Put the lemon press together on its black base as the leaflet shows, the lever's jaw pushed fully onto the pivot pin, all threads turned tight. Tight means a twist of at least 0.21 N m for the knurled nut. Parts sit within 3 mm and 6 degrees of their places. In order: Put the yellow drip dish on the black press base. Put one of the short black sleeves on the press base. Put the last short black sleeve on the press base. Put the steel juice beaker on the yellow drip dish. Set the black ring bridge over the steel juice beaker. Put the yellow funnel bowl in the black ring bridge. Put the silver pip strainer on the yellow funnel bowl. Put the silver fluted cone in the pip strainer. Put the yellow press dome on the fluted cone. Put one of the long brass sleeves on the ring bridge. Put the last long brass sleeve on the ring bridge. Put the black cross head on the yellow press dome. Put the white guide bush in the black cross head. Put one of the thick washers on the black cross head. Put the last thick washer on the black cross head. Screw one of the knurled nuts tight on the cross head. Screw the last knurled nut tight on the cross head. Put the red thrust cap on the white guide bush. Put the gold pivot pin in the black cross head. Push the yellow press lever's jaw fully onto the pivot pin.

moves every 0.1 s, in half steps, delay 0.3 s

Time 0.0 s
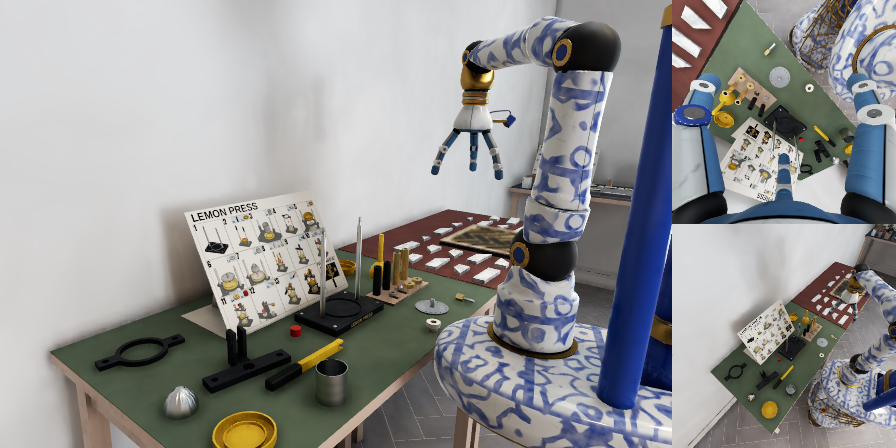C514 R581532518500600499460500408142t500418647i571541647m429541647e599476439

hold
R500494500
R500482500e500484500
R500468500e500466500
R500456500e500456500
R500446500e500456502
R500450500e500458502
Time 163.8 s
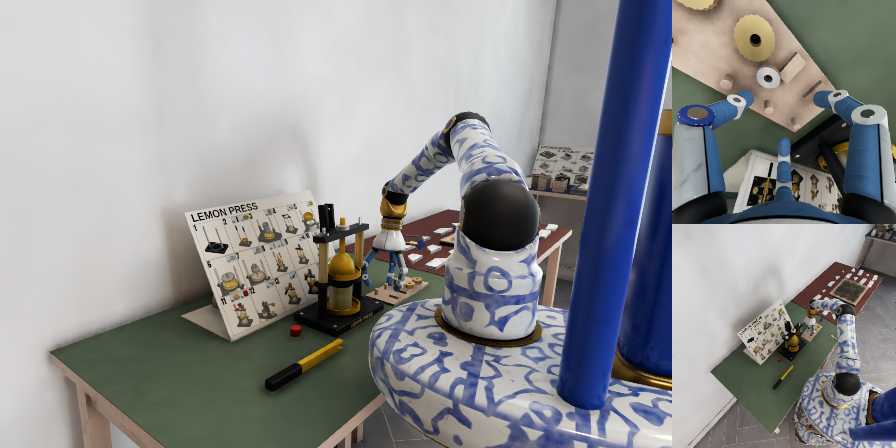C514 R537615543491597479460477411075t500454647i540523646m460523646e570510492

R500474498
hold
R500496500
hold
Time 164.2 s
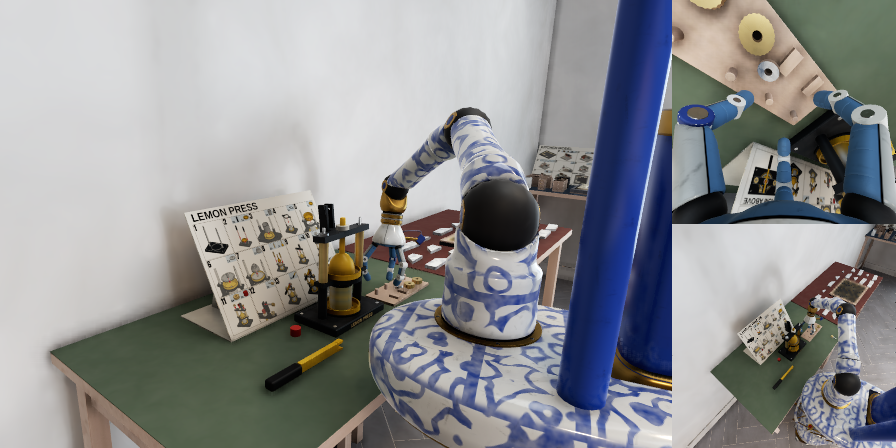C514 R537610543491597479460477411075t500454647i540523646m460523646e570507491

hold
R509498507506500501500
R516494515514500502500
R527492522522500501500e528476486
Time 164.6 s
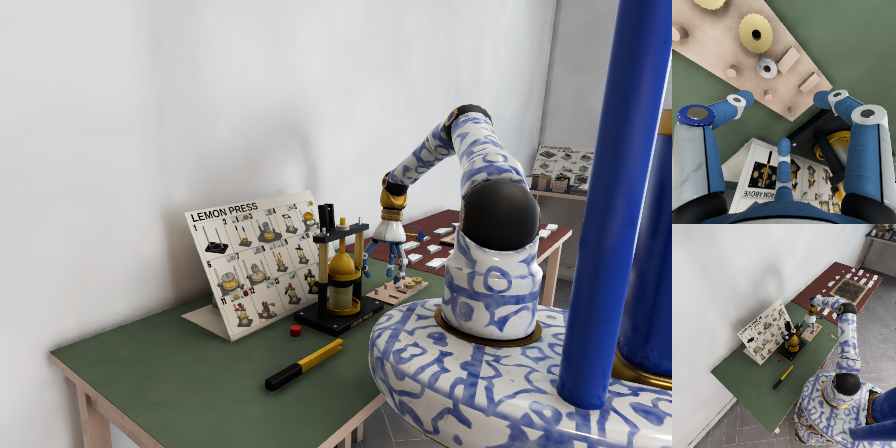C514 R537609543491597479460477411075t500454647i540523646m460523646e570506491

R532492529528500502500
R534494531528502502500
R532498531526502502500
R519512519518500503500
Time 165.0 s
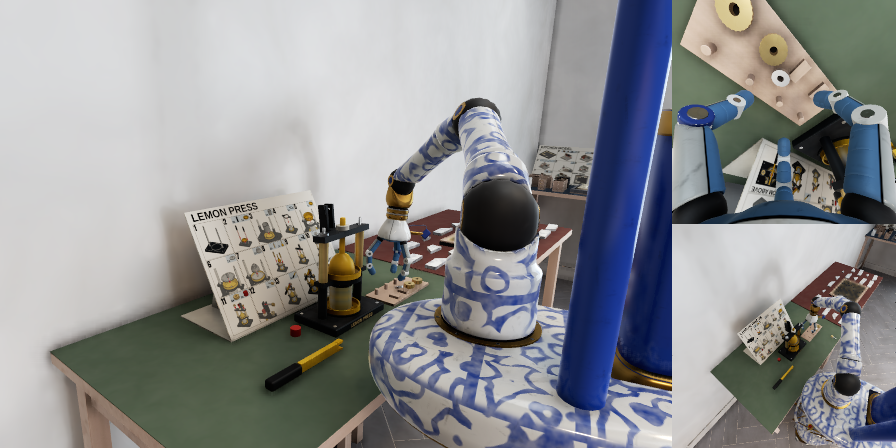C514 R541608547490599491461488409075t500454647i540523646m460523646e574503489

R509520509510500502500
R502516502
R500506500
hold
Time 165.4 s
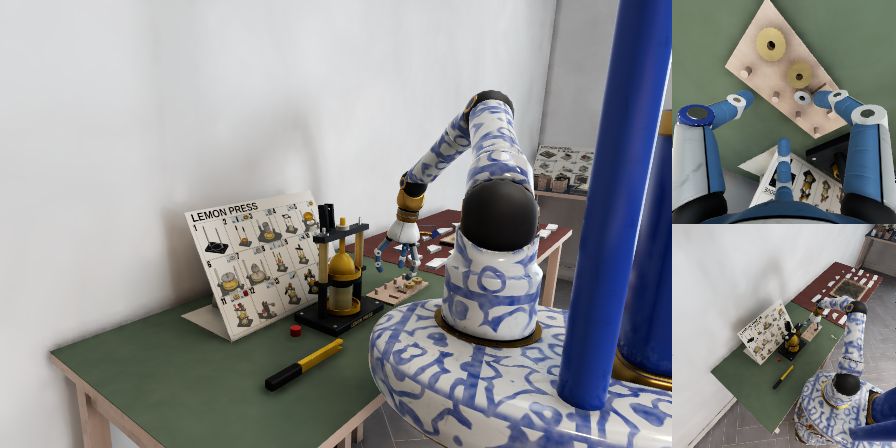C514 R547609553488599507460502408075t500454647i540523646m460523646e579499486

hold
hold
R500512500
R502524500
R500524500498500500500
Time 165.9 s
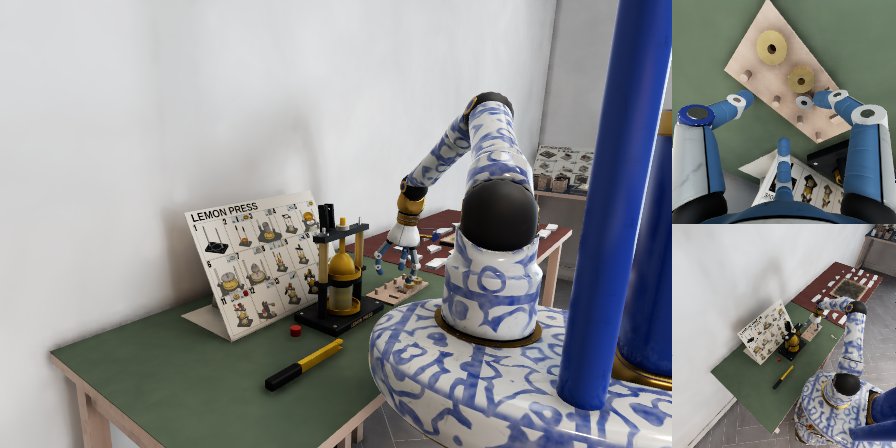C514 R547610553488599508460503408075t500454647i540523646m460523646e579500487

R498518500
R496510501
R493504505
R491502507
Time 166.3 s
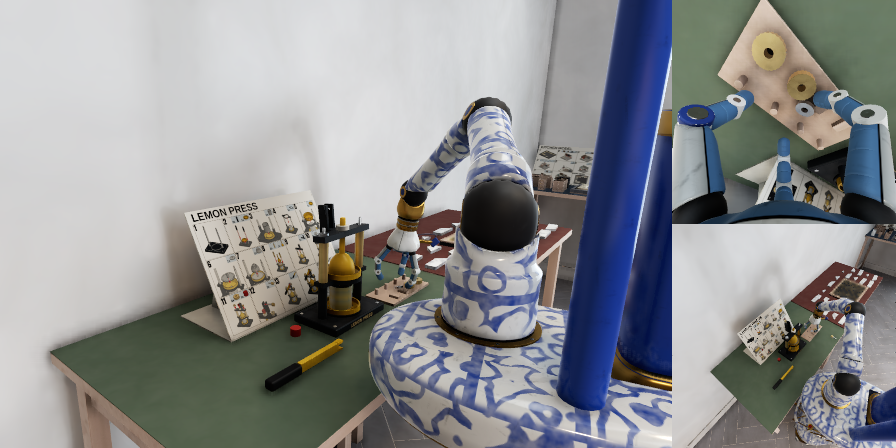C514 R547615553488599507460502408075t500454647i540523646m460523646e578503488

R489500508
R489500508
R489500508
R487500506
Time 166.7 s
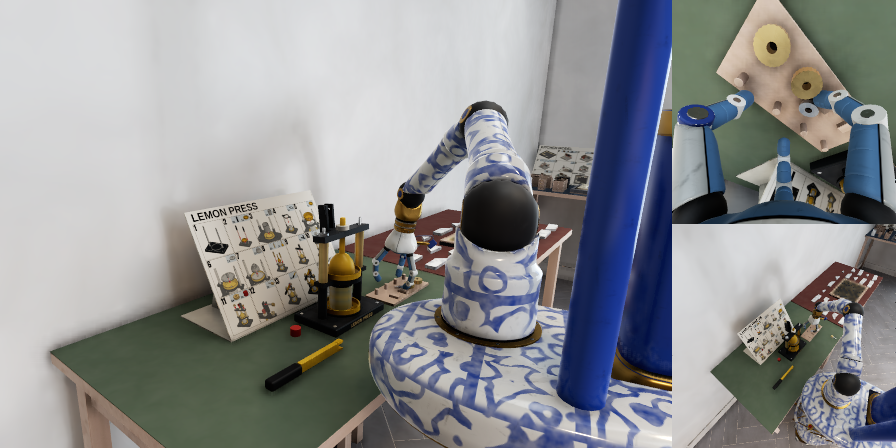C514 R545616554488599507460502408075t500454647i540523646m460523646e577504489

R487500504
R488500502
R488500500
hold
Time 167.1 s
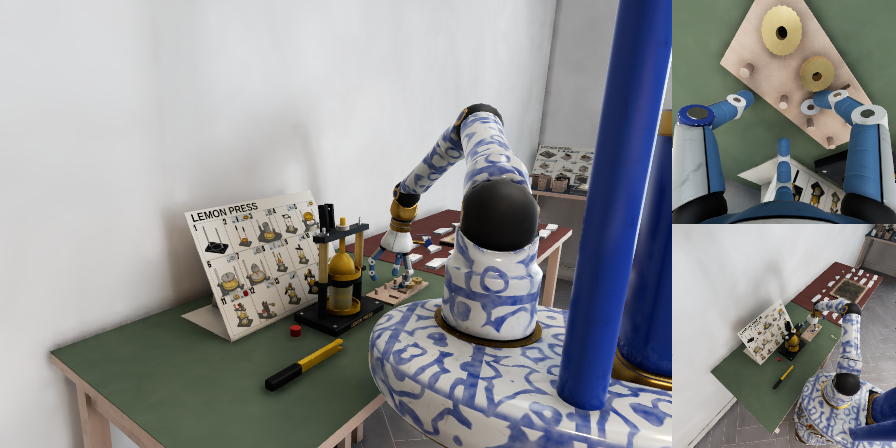C514 R542616556488599507460502408075t500454647i540523646m460523646e575506490

R498498500
R504490501
R506480501
R504474501
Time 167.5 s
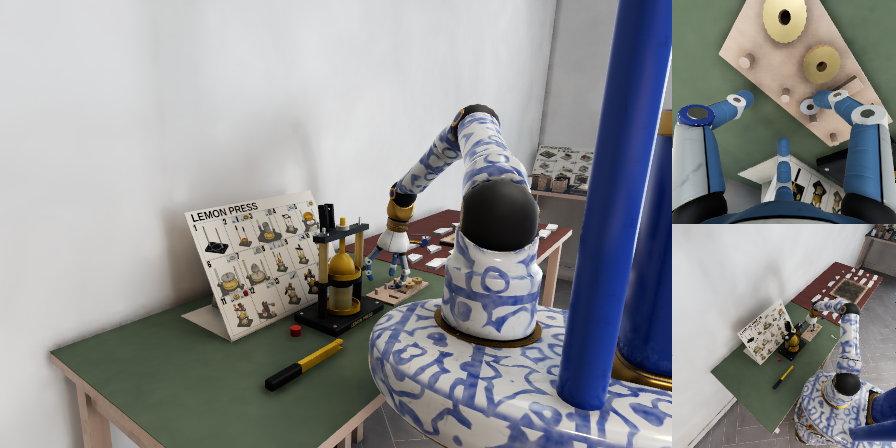C514 R541616556488599507460502408075t500454647i540523646m460523646e574506490

R500474500
R498484500
hold
hold
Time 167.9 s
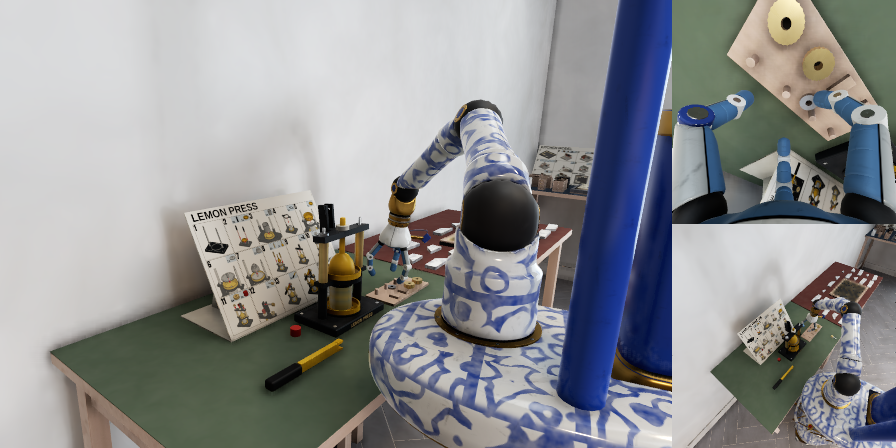C514 R541612556488599507460502408075t500454647i540523646m460523646e574504489

R501502492496518497500t500503499i496498497m502499499
R505504481491540493500t500508493i491495490m507496492
R505506470488560488500t500511489i488493487m511494487
R505510466486568488500t500512488i490494491m511494489
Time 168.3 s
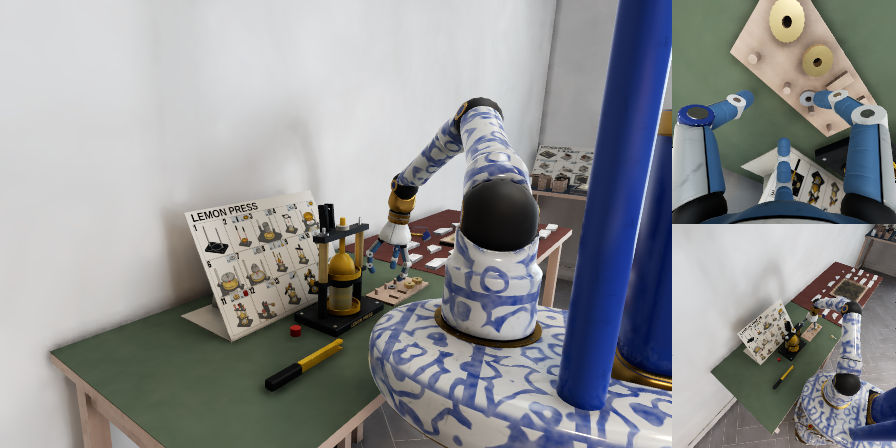C514 R541610556489599507458502409075t500454647i539523646m460523646e575503489

R506518477489552490500t500511492i491495495m510494493
R502526488495526493500i497499499m503498498
R501520496498510498500i496498499m503498499
Rt500503500m503498500
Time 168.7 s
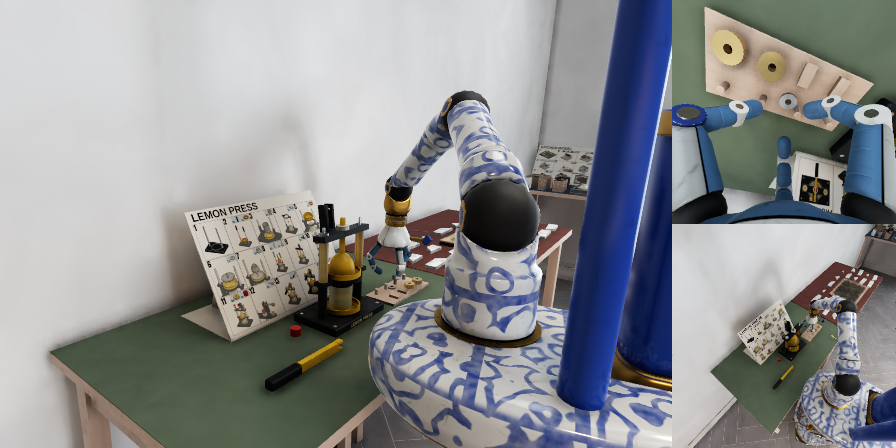C514 R543612550498600501424499435046t500468635i526515634m473516634e567500488

Rt500495503i496497498m504498498
Rt500502500i499499500m502499500
hold
hold
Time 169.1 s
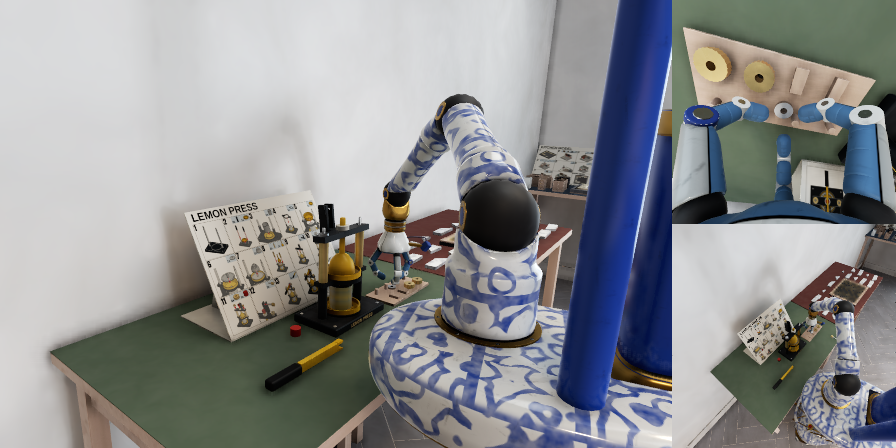C514 R543616549500600500419500441035t500474633i522513632m477513633e565501489

R500500500
hold
R500504500
R500518500
R502532500
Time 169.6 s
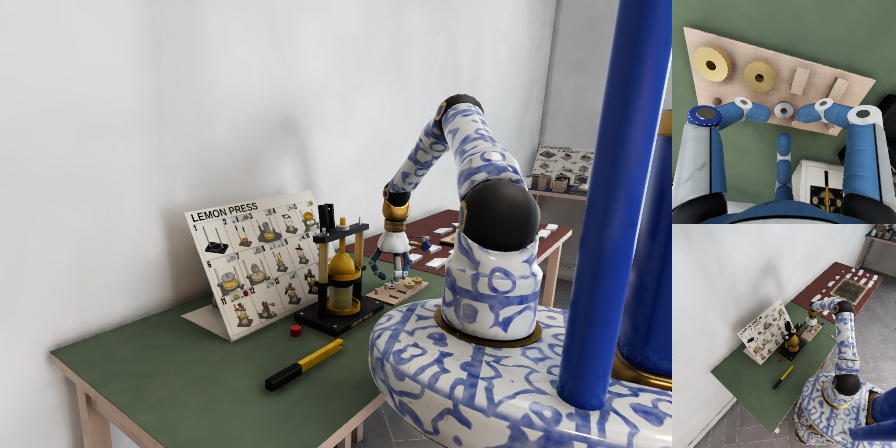C514 R543616549500600500419500441033t500475633i521512633m479512633e565501489

R502524500
R500508500
hold
hold
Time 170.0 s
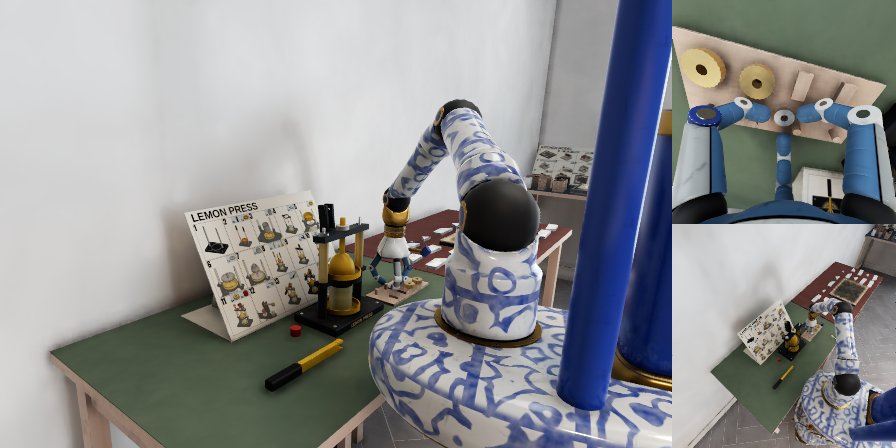C514 R543620549500600500419500441033t500475633i521512633m479512633e564504490

Rt500502500i498499500m502499500
Rt500504500i496498500m504498500
Rt500504500i496498500m504498500
Rt500504500i496498500m504497500
Rt500504500i496497500m504497500
Rt500504500i496497500m504497500
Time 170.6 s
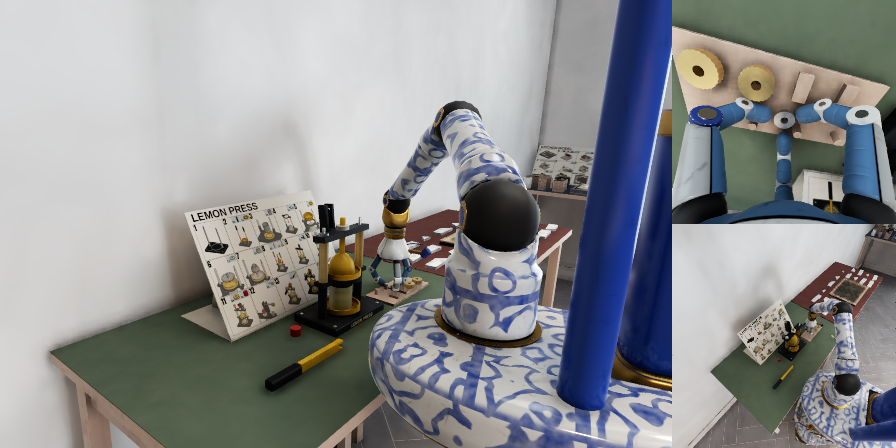C514 R543621549500600500419500441029t500477633i519511633m480511633e564505491

Rt500504500i496497500m505498500
Rt500504500i495498500m505498500
Rt500501498i498499498m502499498
Rt500502497i495497496m505497496
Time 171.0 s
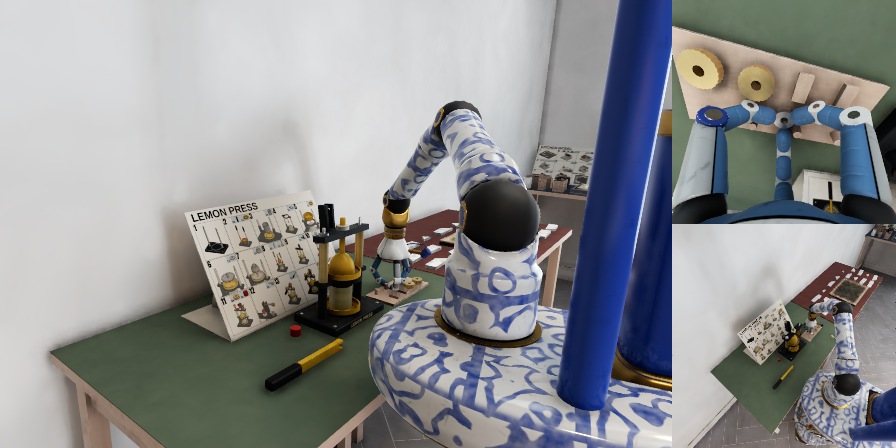C514 R543621549500600500419500441018t500482633i515508633m485508633e564505491

Rm505497495
hold
Ri495498497m505498497
hold
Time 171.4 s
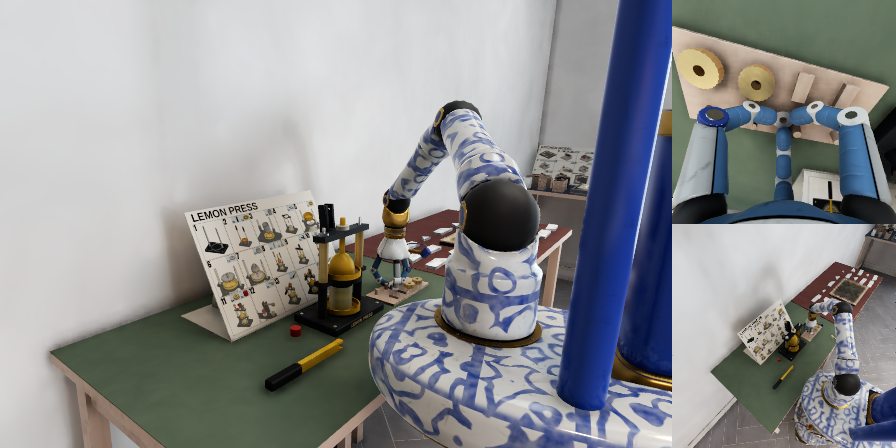C514 R543621549500600500419500441017t500483633i514508633m486508633e564505490

hold
R500490500
R500482500
R500472500
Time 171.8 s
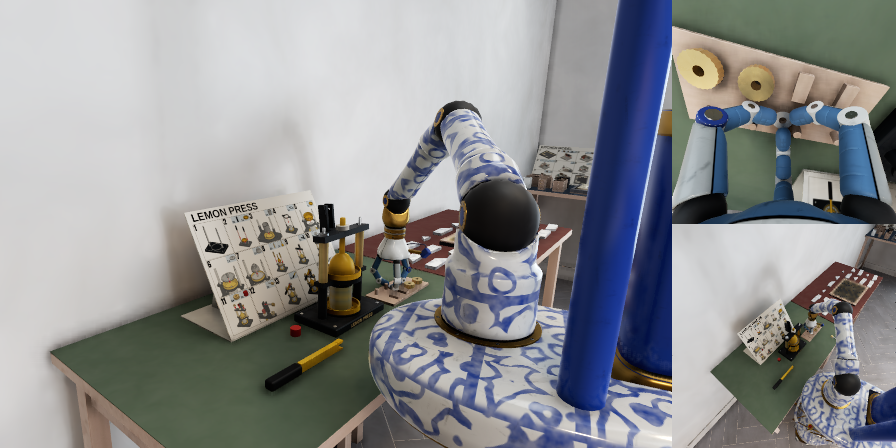C514 R543621549500600500419500441017t500482632i514507633m485507633e564505491

R500468500
R500478500
R500492500
hold
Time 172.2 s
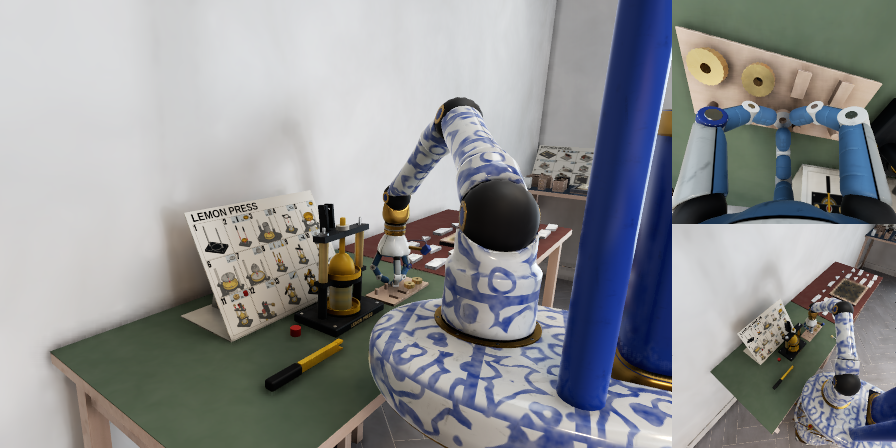C514 R543617549500600500419500441017t500482632i514507633m485507633e565502490

hold
R500480500
R500458500
R500432498
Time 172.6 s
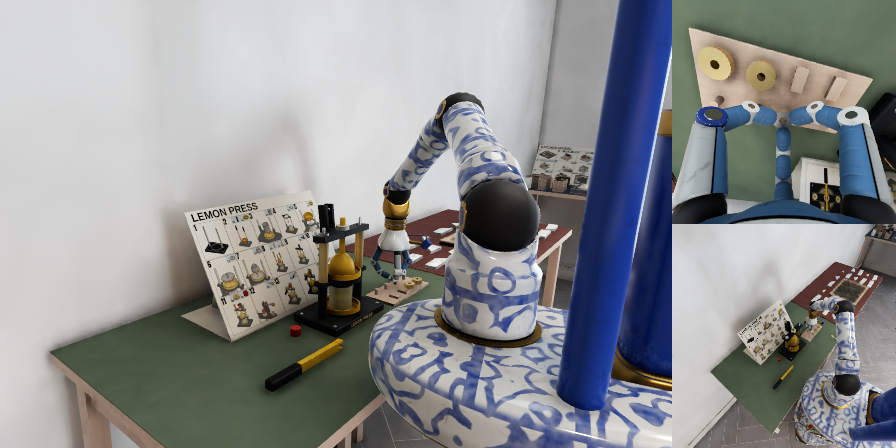C514 R543614549500600500419500441017t500482632i514507633m485507633e565501489

R500410500
R498394498498500500500
R495388495
R482390483498504500500
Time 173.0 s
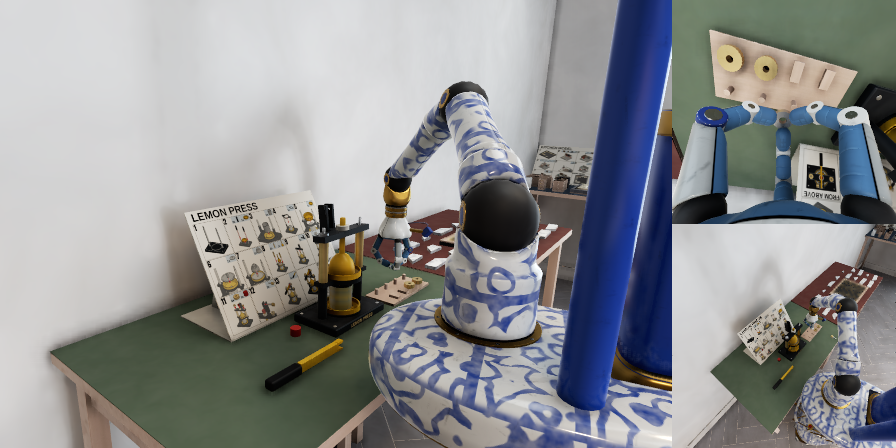C514 R543603549500600500419500441017t500482632i514507633m485507633e565495486

R471396467498510500500
R453412450498514500500
R441428436498516500500
R432442427498518502500
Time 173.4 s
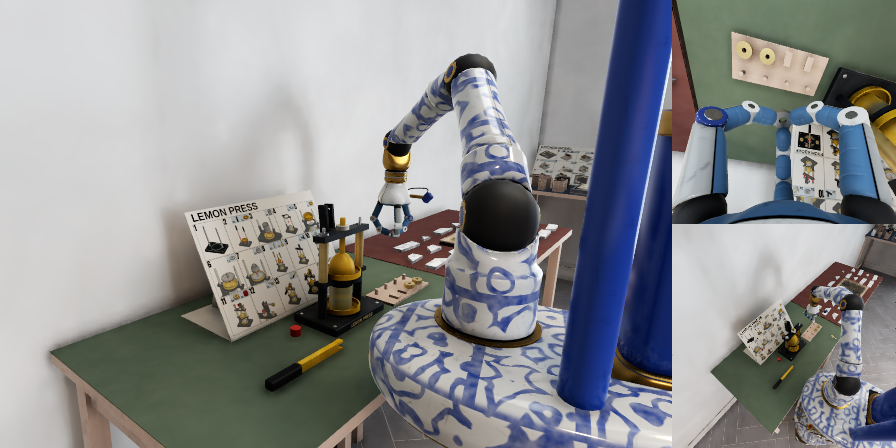C514 R541579546500600500418500443017t500482632i514507633m485507633e565483478

R431450425498520502500
R434456429498518500500
R441466438498516500500
R462492460498510502500
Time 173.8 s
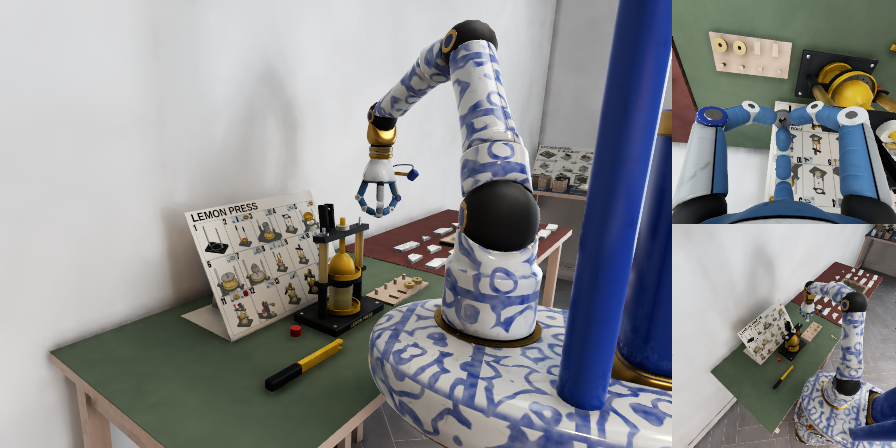C514 R528564533500600500411500454017t500482632i514507633m485507633e560471466

R483514481498504502500t500502499i495497496m506498497
R495516495
hold
hold
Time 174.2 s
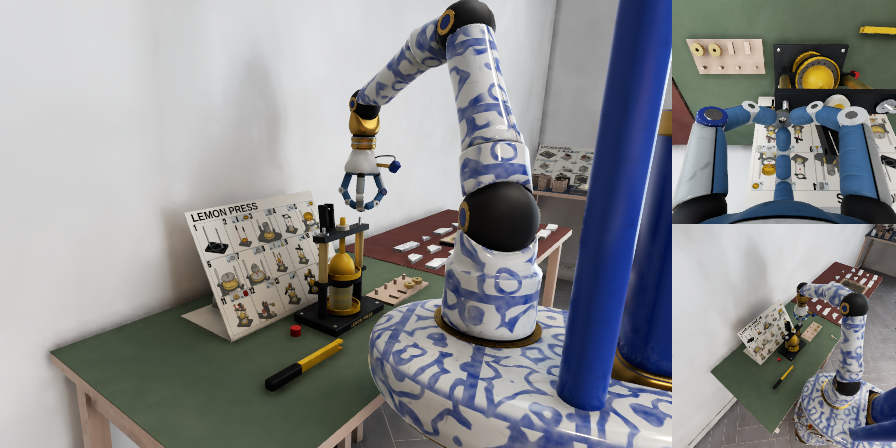C514 R517559522500600499407499463017t500482632i514507633m485507633e555465457

hold
hold
R500508500502500498500
R498516498
R498518498502500498500
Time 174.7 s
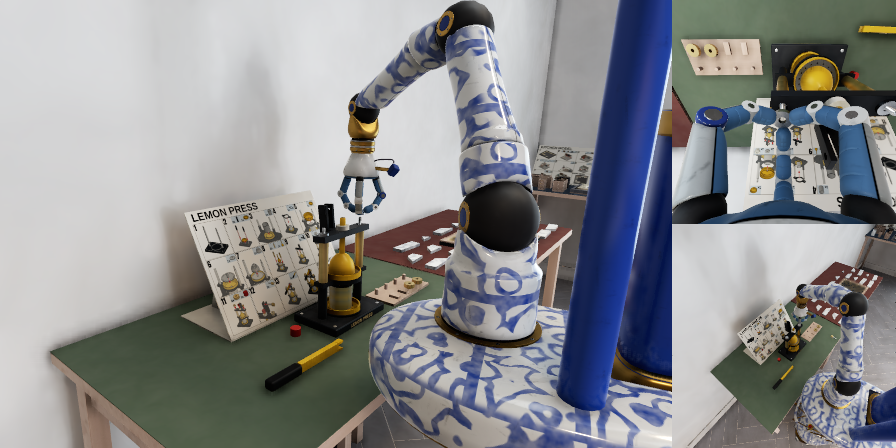C514 R517561521499600499407499463017t500482633i514507632m486508633e555465457

R500518500
R500520500e504506511
R500522500
hold
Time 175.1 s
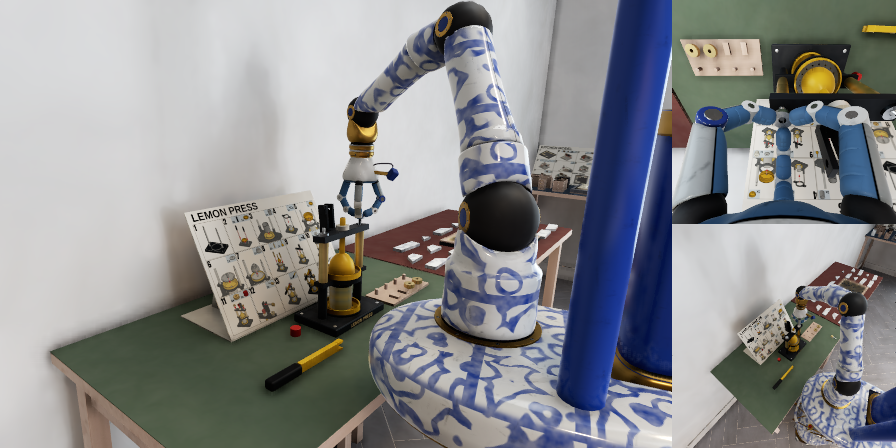C514 R517564521500600500407500463017t500482633i514507632m486508633e555465458

hold
R500500500
hold
hold
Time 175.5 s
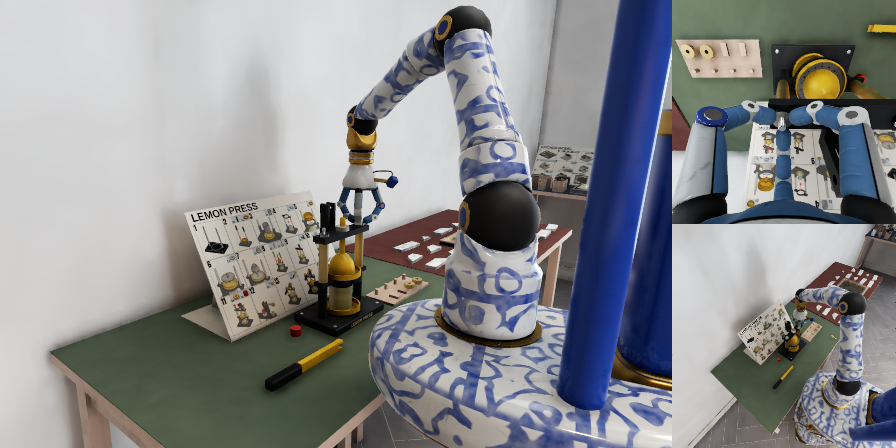C514 R517568521501600500407501463017t500482633i514507632m486508633e555467460

R500498500i495498497m505498497
Rt500501500i498499499m502499499
R500496500t500499500i501500500m499500500
R500494500i501501500m499501500
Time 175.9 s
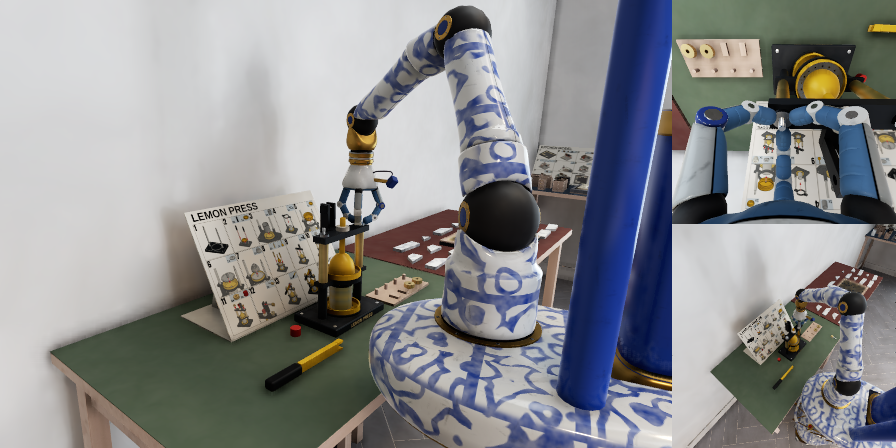C514 R517568521501600500407501463017t500482633i514507632m486508633e555467460

R500484500t500498500i502501500m498501500
R500472500t500494500i506504500m494504500
R500468500t500494500i507505500m493504500
R500472500
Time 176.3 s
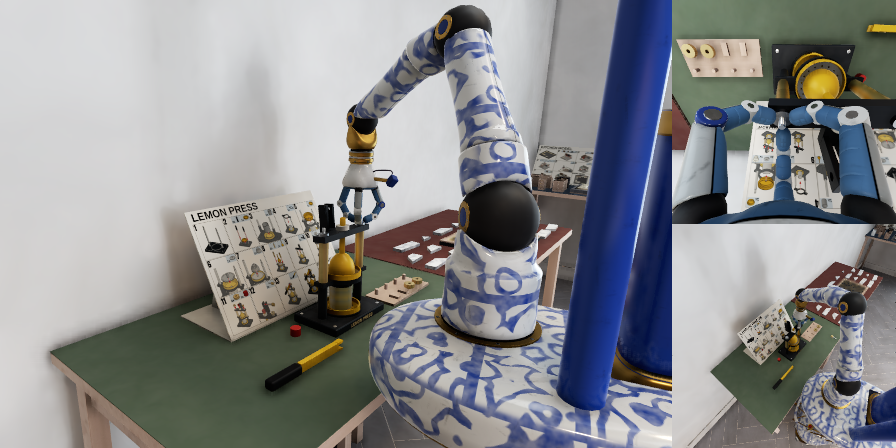C514 R517567521501600500407501463018t500481633i515507632m485508633e555466459

R500484500
R500494500m499501500
hold
hold
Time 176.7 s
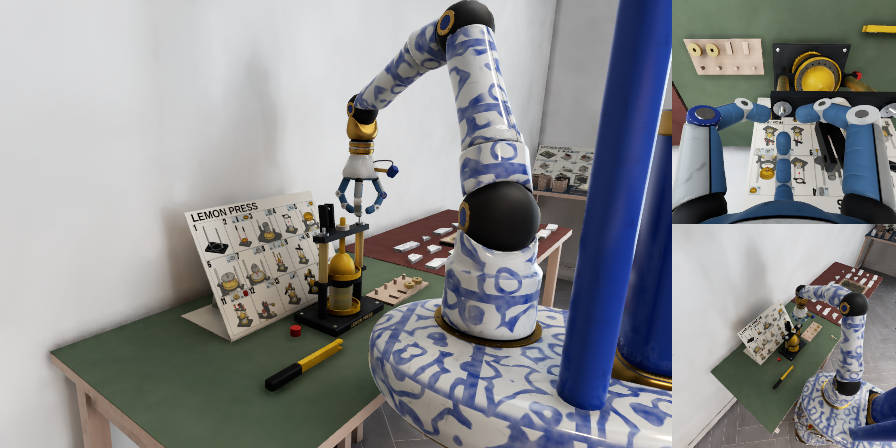C514 R517561521501600500407501463032t500475633i521512632m479511633e555465457

hold
Rt500494506i506503506m494504506
Rt500481512i521512514m479512514
Rt500459514i533519515m467519514
Rt500455508i537522508m463522508
Rm474515501
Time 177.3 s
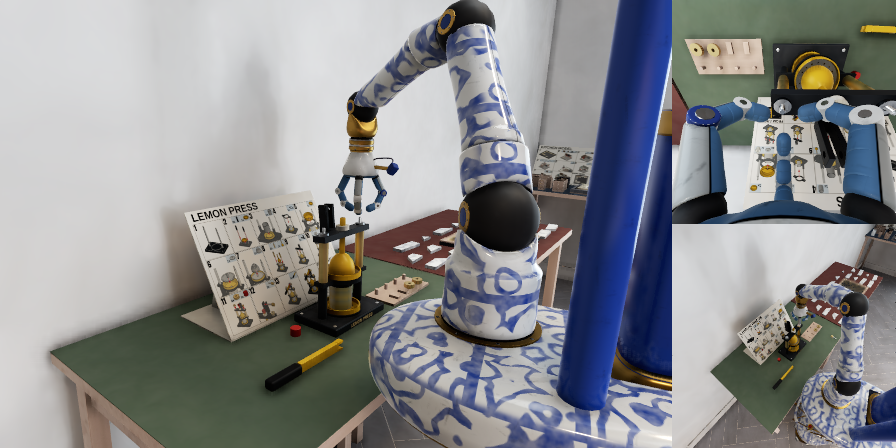C514 R517560521501600500407501463037t500473635i523513634m477513634e555465457

Rt500483497i517510497m483510497
Ri508505498
Rt500496499
hold
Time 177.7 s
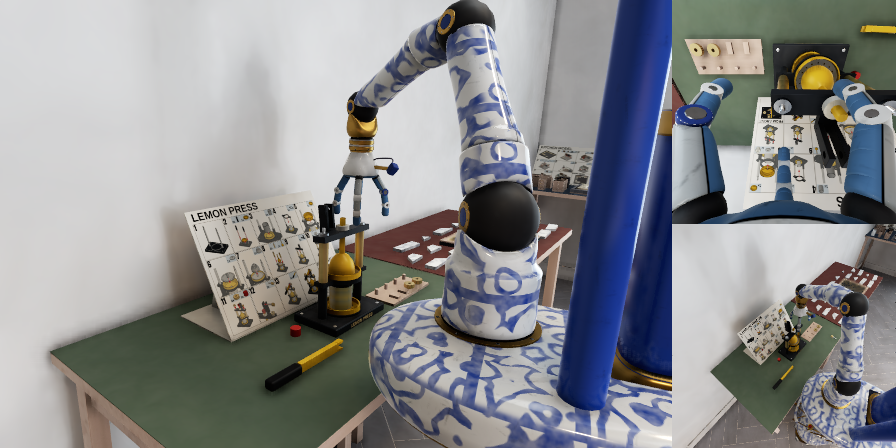C514 R517560521501600500407501463130t500425648i563536649m437536649e555465457

R502500500500502500500t500503501i499499500m502499500
R511500508500510500500t500514500i494496500m507496500
R526500518500518500500t500512500i490494500m511494500
R546500533500532500500t500509500i491495500m510494500
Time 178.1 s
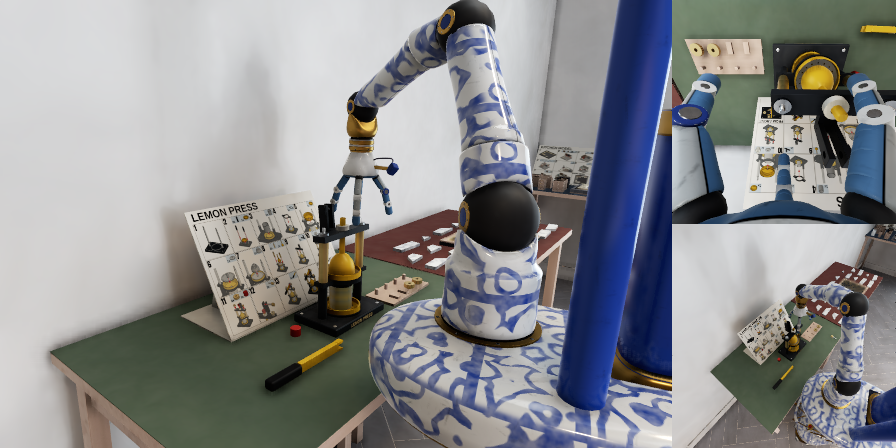C514 R517560521501600500407501463142t500418646i571541647m429541646e555465457

R564498546500546500500t500506500i491495500m510494500
R578498558500558500500t500505500i491495500m510494500
R589500566502566502500t500505500i491495500m510494500
R595504569502570500500t500505500i491495500m510494500
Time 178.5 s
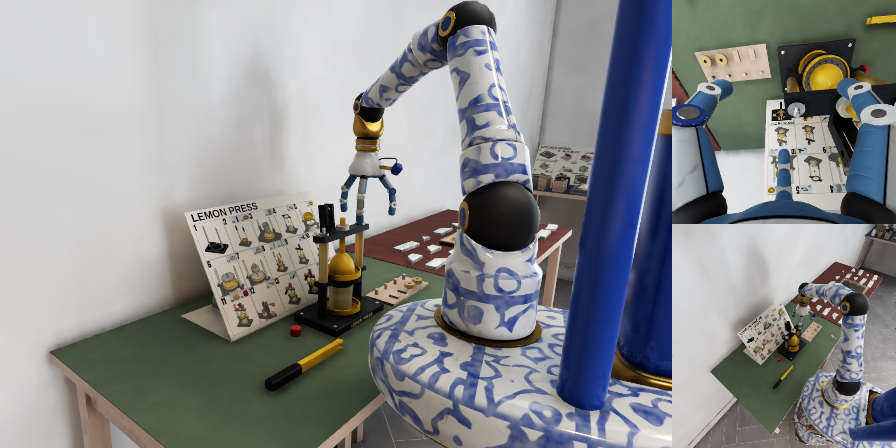C514 R522560525501600500403501477123t500431647i561535647m440535647e557465458

R593510567500568500500t500507500i491495500m510494500
R580536561500560500500t500508500i491495500m510494500
R565568548500548500500t500508500i491494500m510494500
R542594531502530500500t500508500i490494500m510494500
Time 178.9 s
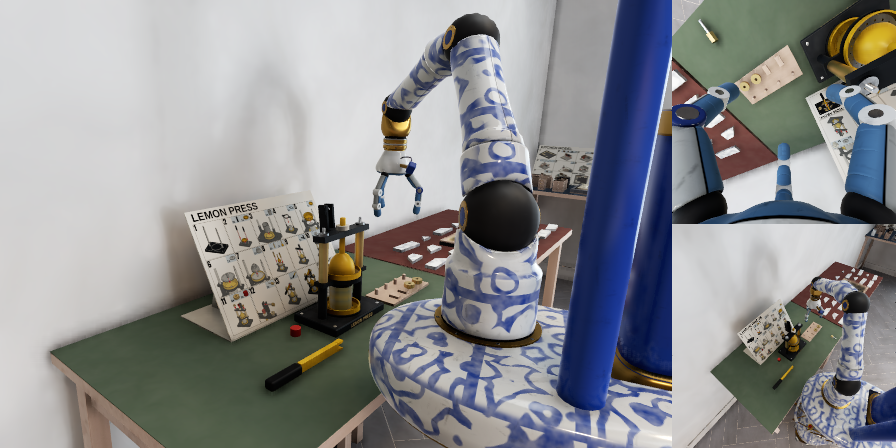C514 R541560539500600500403500524101t500438647i551529647m452528647e560470464

R518610515502514500500t500508500i490494500m511494500
R504616503t500508500i489494500m510495500
R498616500t500511500i490494500m505497500
R498610500t500512500i495497500m503498500e503548535
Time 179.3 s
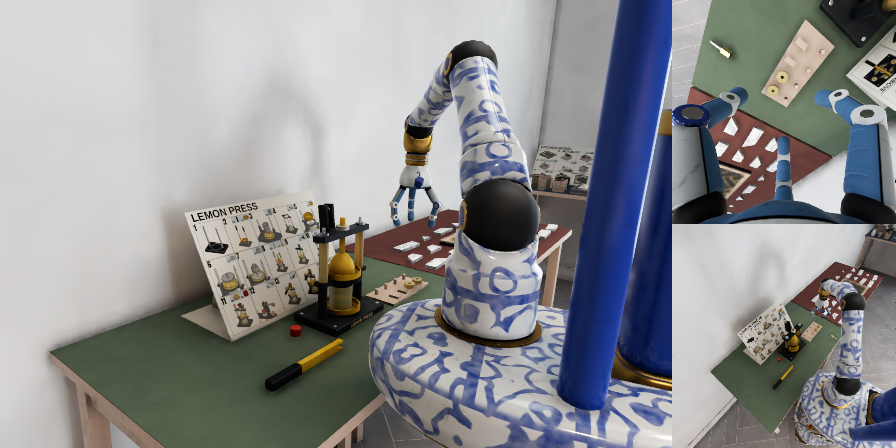C514 R556574549500600499418500557076t500448647i539523647m464521647e564479475

R498600500t500513500i496498500e503548531
R498576498t500505499i493496498m507496498e501538522
R498550498t500502500i499499500m501500500e498526514
R500524498t500502500m499501500e499514508
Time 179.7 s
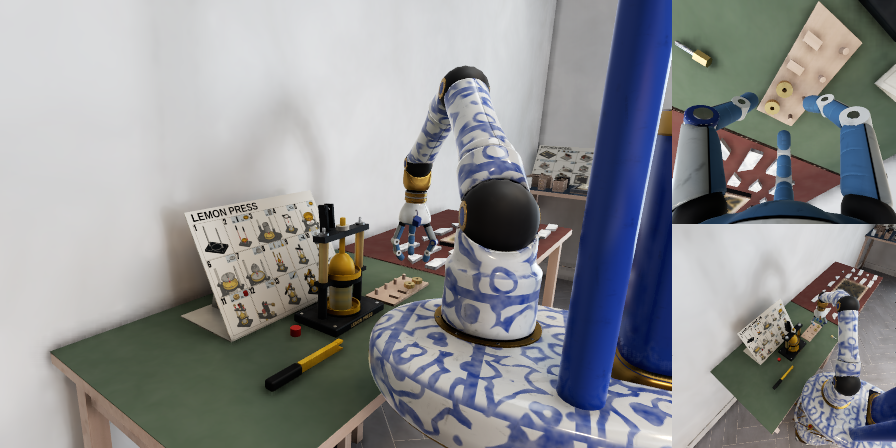C514 R556599550500600499419500559053t500461647i528516647m472516647e564490483

R500508500e500504502
Ri501501500
hold
hold
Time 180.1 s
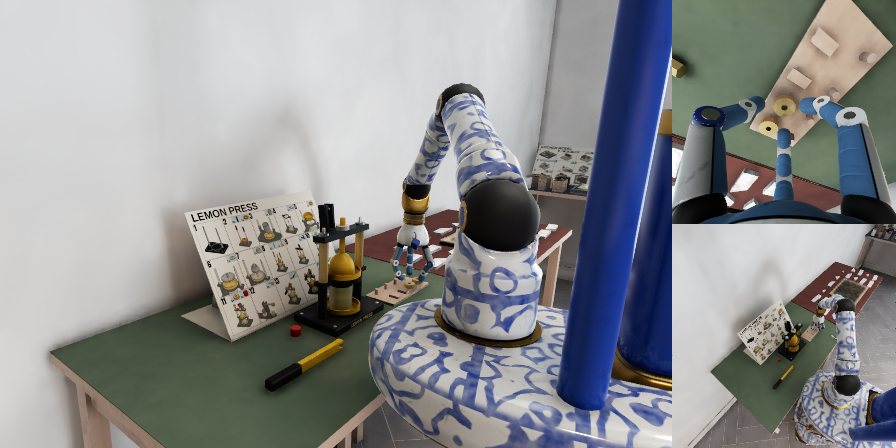C514 R556611550500600500419500559044t500467647i525514647m475515646e564496487

R500512500500500498500t500505500i495497500m503498500
R500526500t500506500m504498500
R500530502t500506500i495497500m504498500
R500524500t500506500i495497500m504498500
R500512500t500506500i495497500m504498500
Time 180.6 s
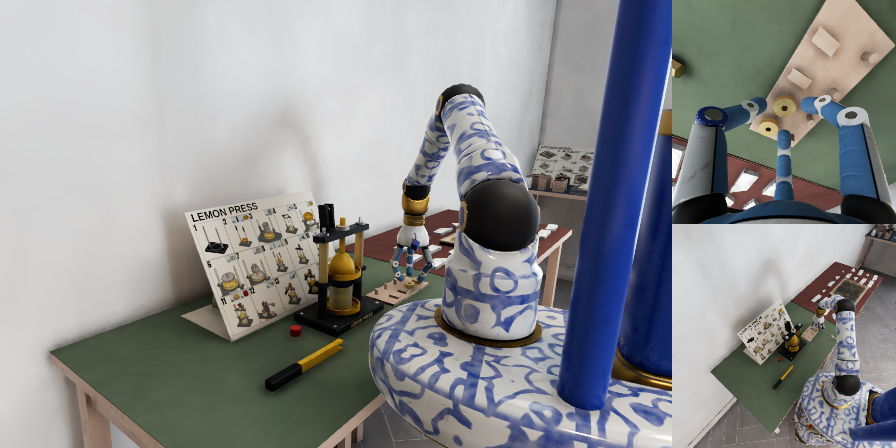C514 R556612549500600500419500559043t500470647i526515647m474515646e563497487

Rt500506500i495497500m504497500
R500500500t500506499i495497499m504497500
Rt500500499i499500499m504497500
Rt500504498i495497497m503498498
